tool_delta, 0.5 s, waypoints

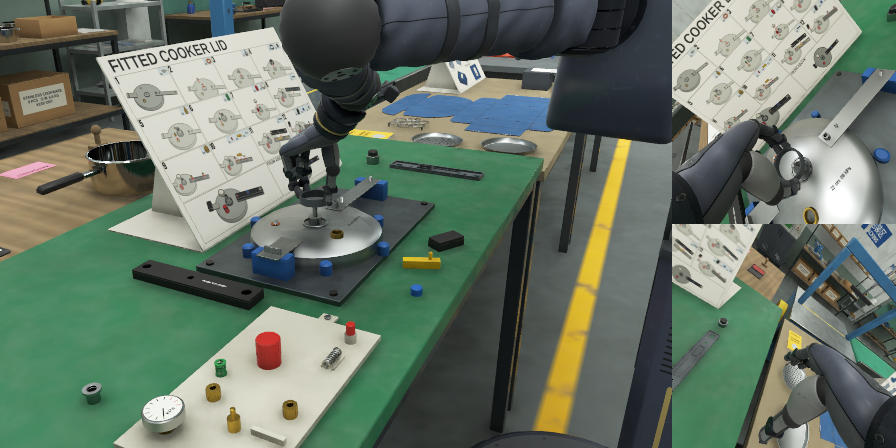R 376 203 1498, 0 100 0, -82 0 58, 96, tips 15 -12 123, 21 106 124, 4 106 125, -13 107 122, -28 104 102. L -39 357 963, 0 100 0, 72 0 -69, 44, tips 15 -17 124, 24 -75 125, 7 -76 125, -10 -43 56, -22 -42 51. Camera 457, 0 39 92, 100 1 0

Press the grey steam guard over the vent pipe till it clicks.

R500500500 L499499522500500500485t504461488i498520495m499520493r500500500l500500500
